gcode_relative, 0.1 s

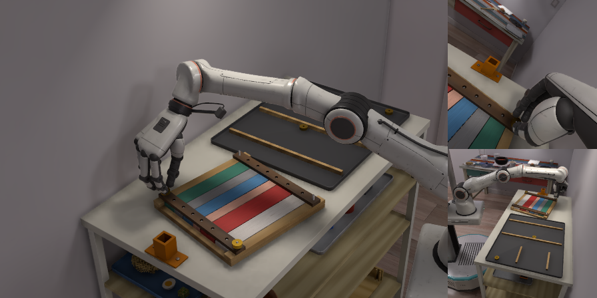R 835 85 73, 2 3 -100, 42 91 4, 8, tips 21 52 177, 34 81 178, 9 81 178, -14 57 94, -31 56 85. Base. Camera 121 1349 1132, 33 -77 -55, -93 -37 -4

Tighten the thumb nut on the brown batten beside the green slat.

G91 G1 X-0.4 Y0.1 Z-3.7 A-0.3 B0.1 C-0.7 S8.2
